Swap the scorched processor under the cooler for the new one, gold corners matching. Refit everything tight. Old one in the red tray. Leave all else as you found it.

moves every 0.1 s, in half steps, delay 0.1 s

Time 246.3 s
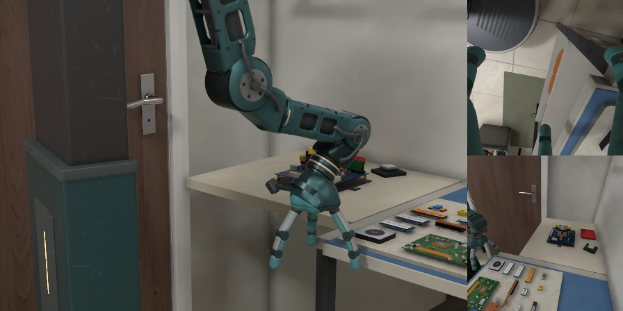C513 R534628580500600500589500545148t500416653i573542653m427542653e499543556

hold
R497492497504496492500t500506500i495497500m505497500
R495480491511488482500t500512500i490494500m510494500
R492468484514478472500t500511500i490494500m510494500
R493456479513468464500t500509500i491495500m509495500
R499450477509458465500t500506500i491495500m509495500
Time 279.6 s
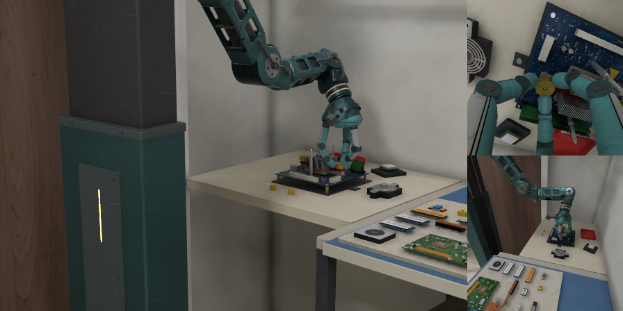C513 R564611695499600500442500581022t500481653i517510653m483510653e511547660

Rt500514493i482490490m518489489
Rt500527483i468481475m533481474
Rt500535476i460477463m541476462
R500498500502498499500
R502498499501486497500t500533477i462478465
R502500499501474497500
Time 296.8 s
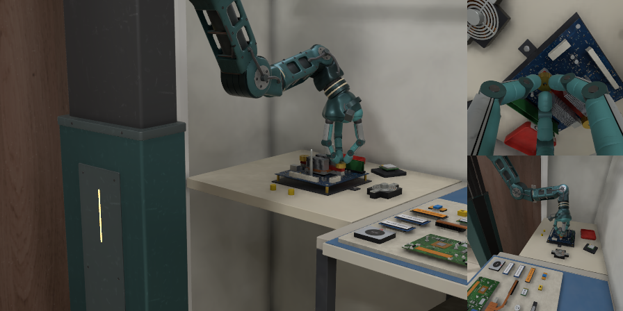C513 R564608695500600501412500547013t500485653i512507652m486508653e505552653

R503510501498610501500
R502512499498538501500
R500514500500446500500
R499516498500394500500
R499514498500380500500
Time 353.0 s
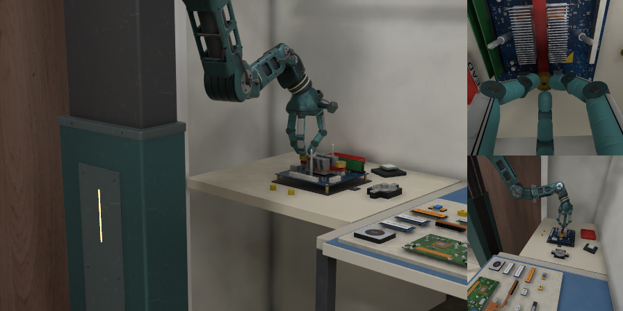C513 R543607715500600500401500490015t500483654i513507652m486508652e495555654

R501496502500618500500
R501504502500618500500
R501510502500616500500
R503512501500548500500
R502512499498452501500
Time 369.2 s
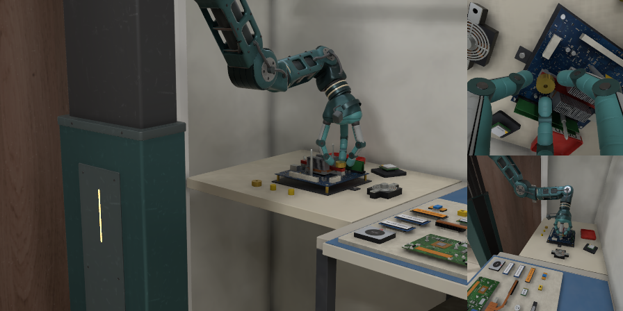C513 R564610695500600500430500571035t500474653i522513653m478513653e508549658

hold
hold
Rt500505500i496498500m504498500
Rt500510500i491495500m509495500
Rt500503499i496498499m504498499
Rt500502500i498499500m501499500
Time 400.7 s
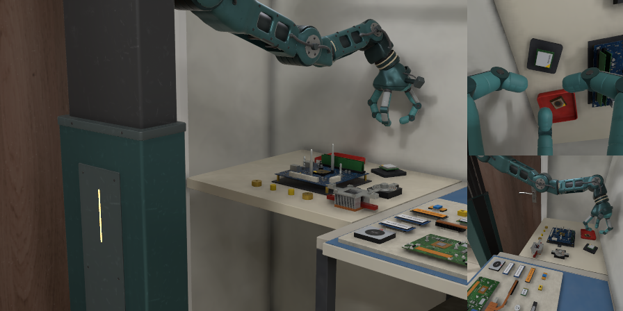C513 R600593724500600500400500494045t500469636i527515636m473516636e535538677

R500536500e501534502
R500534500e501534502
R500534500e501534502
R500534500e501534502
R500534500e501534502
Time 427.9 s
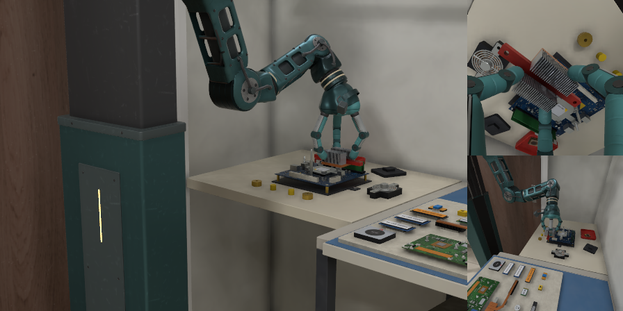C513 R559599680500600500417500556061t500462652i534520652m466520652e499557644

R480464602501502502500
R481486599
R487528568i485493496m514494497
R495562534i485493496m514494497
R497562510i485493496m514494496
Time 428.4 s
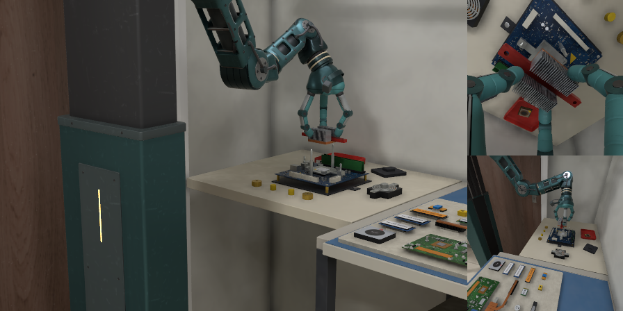C513 R554594705500600500418500557061t500462652i534520652m466520652e504549661

R500542500i485493496m514494496
R499522498i485493496m514494496
Ri485493496m514494496
Ri485493496m514494496
Ri485493496m514494496
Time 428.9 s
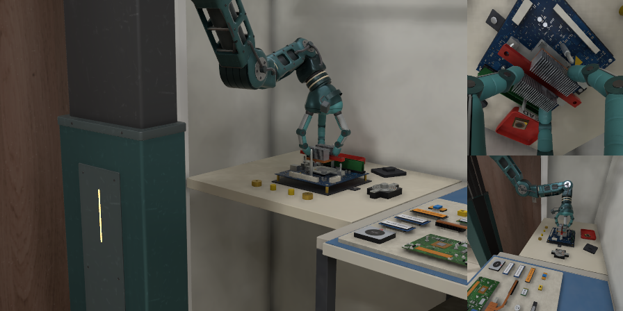C513 R554605707499600500418499557061t500462652i534520652m466520652e503549661

Ri485493496m514494496
R501502496500502500500i485493496m514494496
R502506495i485493496m514494496
R501510497i485493496m514494496
R500512500i485493496m514494496
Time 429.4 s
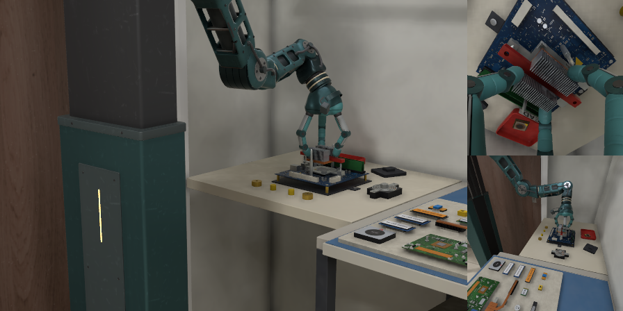C513 R554606706499600500418499558061t500462652i534520652m466520652e503549661

R501514502i485493496m514494496
R499514503i485493496m514494496
R499512503i485493496m514494496
R500512500i485493496m515495496
R500506500i485494496m515495496
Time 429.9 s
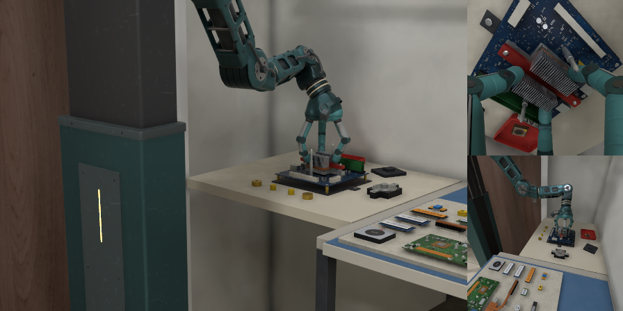C513 R554610707499600500418499558061t500462652i534520652m466520652e503549661

Ri485494496m515495496
Ri485494496m515495496
Ri485494496m515495496
R500500500t500506498i488495497m511496497
R500502500t500502499i496498499m504499499
Rt500499500i501500500m499500500
Rt500499500i501501500
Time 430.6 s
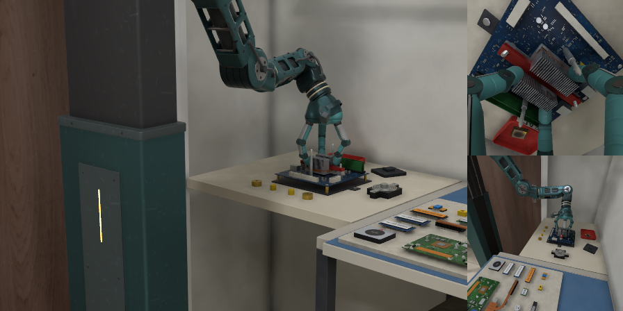C513 R554611707499600500418499558062t500462652i534520652m466520652e504549662

Rt500498500i501501500m499501500
R499488498t500498500i502501500m498501500
R499476498t500494500i505503500m495503500
R499472498t500492500i506504500m493504500
R500476500m495503500
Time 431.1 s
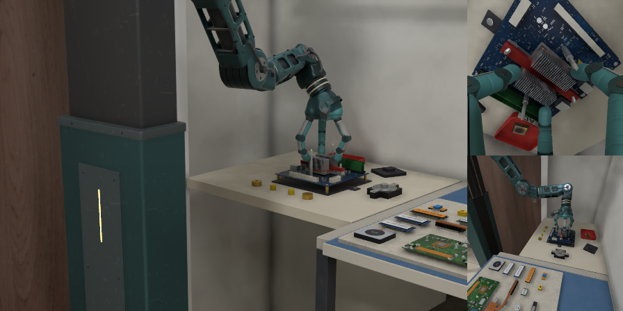C513 R554608707499600500418499558072t500456652i539523652m461522652e503549661

R500486500
hold
hold
R500474500t500503500i498499500m502499500
R499444496t500508500i493496500m507496500
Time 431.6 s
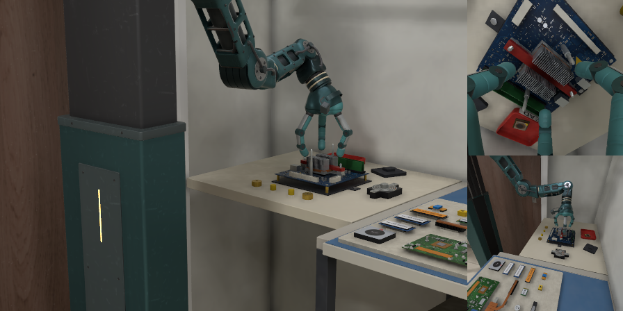C513 R554605707499600500418499558081t500452652i543525652m458524652e503549661

R493426479500504500500t500512500i490494500m510494500
R485430456500506500500t500511500i490494500m510494500
R476480430500510500500t500511500i490494500m510494500
R468538407498514501500t500511500i489494500m510494500
R466568400498514501500t500501500i498499499m502499499
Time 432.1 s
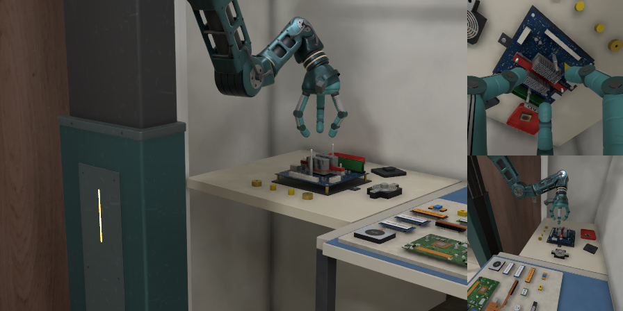C513 R550593695500600501422499562050t500468652i530517653m471517652e501552656

R467576403498512501500t500504499i493496498m507496498
R470578411500512500500t500503500i496498500m503498500
R473576422500512500500i497498501
R480564448t500499501i501500501m499500501
R488548470498504501500t500504499i494497498m506497498
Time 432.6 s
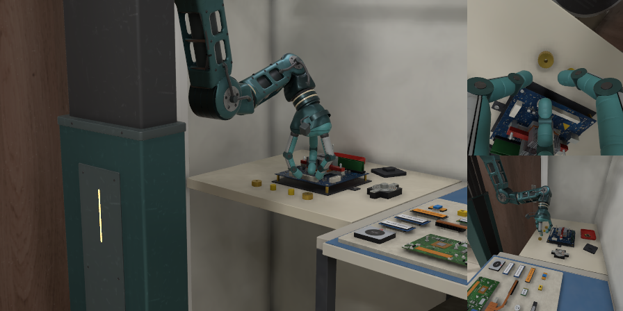C513 R542613671499600501430499571037t500474652i523513652m477513652e488561635

R496526489t500501500i499499500m501499500
Rt500503499i496498499m503498499
Rt500499501i502501501m498501501
hold
R500502500
R499510498
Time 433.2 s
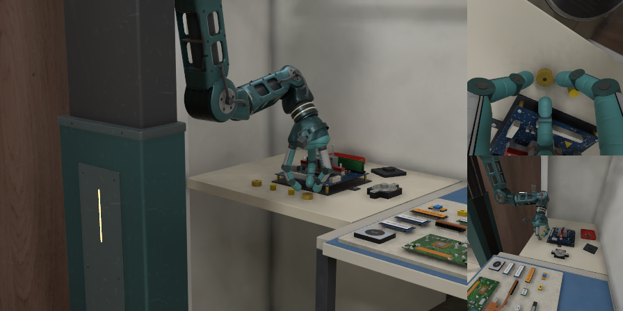C513 R541618669499600500430500572033t500475652i521512652m478513652e486561632

R501518496501500497500
R501520497
R500518500
R500512500
R500504500
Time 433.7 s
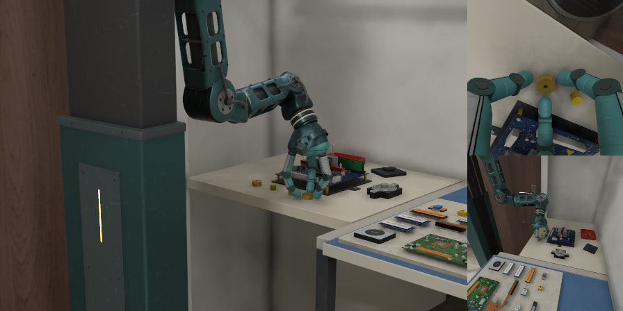C513 R541622668500600500430500572034t500474653i522513652m478513652e485561631

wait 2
Rt500505500i495497500m504498500
Ri492495500m509495500
Rt500505500i496498500
Rt500505500i495497500m504498500
Rt500501500i499499500
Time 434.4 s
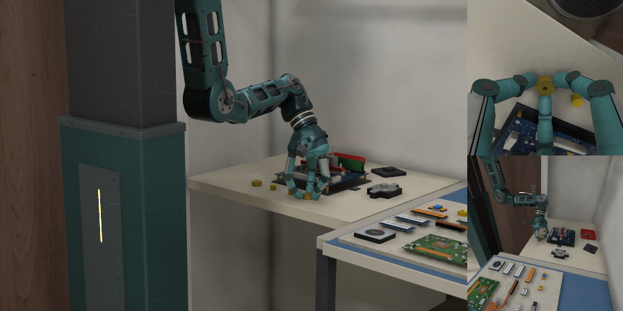C513 R541623668500600501430500572024t500479653i517510653m483510652e485561631

Rt500503498i494497497m505497497
Rt500506497i491495495m509495495
Rt500505497i493496496m507496496
Rt500504498m506497497
hold
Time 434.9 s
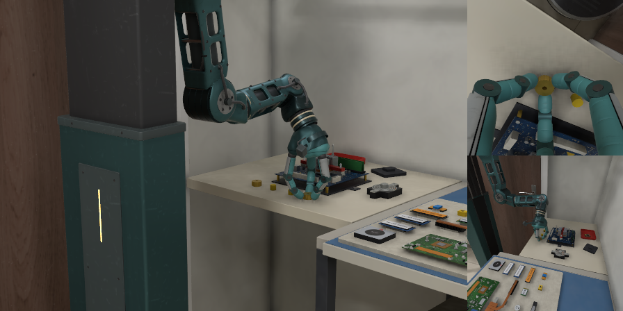C513 R541623668500600501430500572020t500481652i516509652m485509652e485561631

hold
R501484502
R507466508
R525456530
R545450550
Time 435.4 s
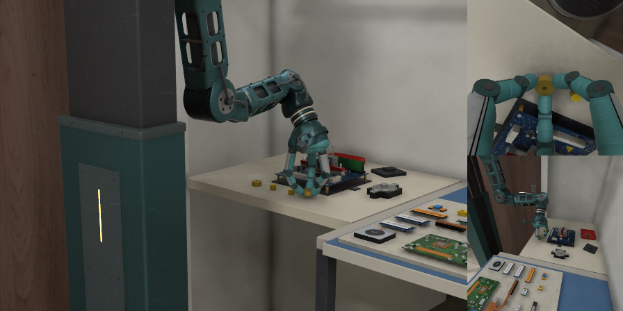C513 R541620669501600501430500572020t500481652i516509652m485509652e486561632

R562448570
R573450583499500503500
R571456584
R564466575
R543492551t500505498i491496496m507496497
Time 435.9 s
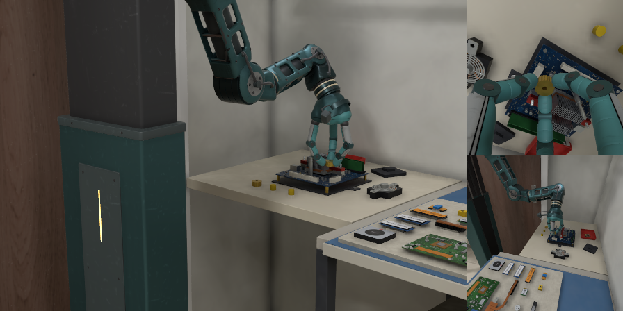C513 R557606688499600500430500572020t500481652i516509652m485509652e502554651

R521514524t500506498i490495496m508495496
R506516506m509495496
Rt500505498i492496496m507496497
Rt500504499i493497497m506497498
hold
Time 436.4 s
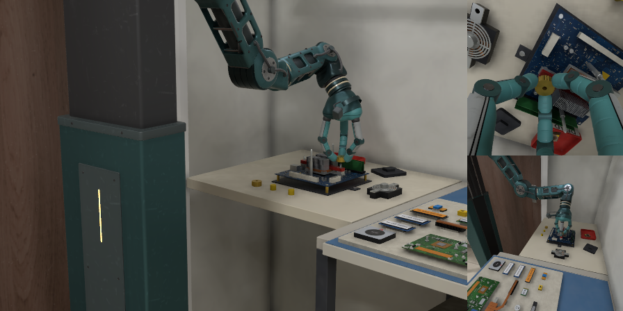C513 R564607695499600500430500572020t500481652i516509652m485509652e509549658

hold
R500502500t500504498i493497497
R500506500
R500508500
R500510500
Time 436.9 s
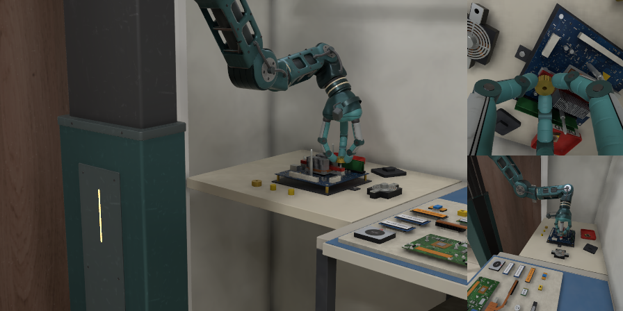C513 R564607695499600500430500572020t500481652i516509652m484509652e508549658

R500512500
R500512500
hold
hold
R500500500
